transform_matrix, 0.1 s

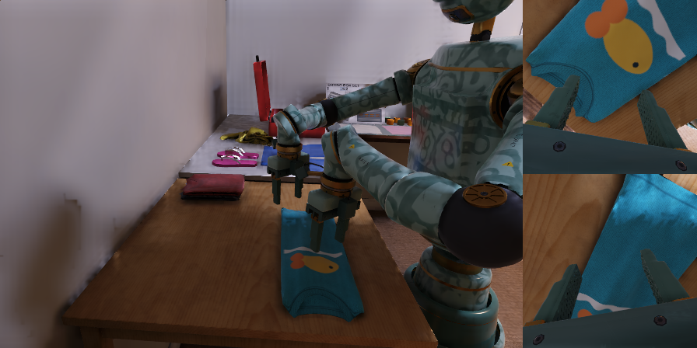R 478 -37 108, -2 1 -100, -79 -61 1, 65. L 396 184 109, 4 -2 -100, -79 -61 -2, 64. Base. Camera 511 789 485, 5 -93 -35, -100 -6 2
right matrix: 0.612 -0.791 -0.022 0.478 -0.791 -0.612 0.009 -0.037 -0.021 0.012 -1.000 0.108; gripper: 0.065
left matrix: 0.608 -0.793 0.042 0.396 -0.793 -0.609 -0.023 0.184 0.044 -0.019 -0.999 0.109; gripper: 0.064
base: 0.000 0.000 0.000

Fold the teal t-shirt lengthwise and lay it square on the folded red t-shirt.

right matrix: 0.699 -0.714 -0.030 0.479 -0.714 -0.700 0.017 -0.023 -0.033 0.010 -0.999 0.102
left matrix: 0.694 -0.718 0.060 0.389 -0.718 -0.696 -0.029 0.169 0.063 -0.023 -0.998 0.102
